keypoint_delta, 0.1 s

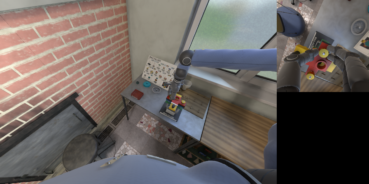R 280 659 502, 0 100 0, 17 0 99, 25, tips 0 -24 176, 15 22 177, -15 25 177. Base. Head 2 50. Camera 1670, 0 77 64, 100 0 0

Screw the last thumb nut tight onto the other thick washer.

R501500500501499495498499505t500499500i500502500m500501500 B500500500
